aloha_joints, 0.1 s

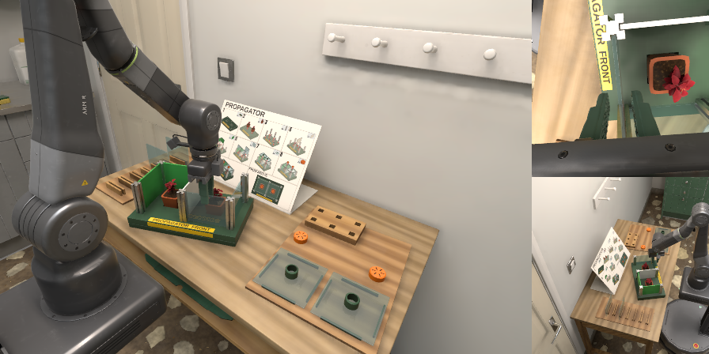R joints -5 21 115 0 44 -109, 389 -37 132, 0 0 -100, 91 40 1, 24. Torso joints 488. Base. Camera -89 -568 600, 71 50 -50, 60 -80 4
[-0.084, 0.365, 2.000, 0.003, 0.771, -1.905, 0.22, 0.488, 0.000, 0.000, 0.000]

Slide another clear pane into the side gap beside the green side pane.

[-0.113, 0.307, 1.961, 0.003, 0.868, -1.866, 0.22, 0.488, 0.000, 0.000, 0.000]
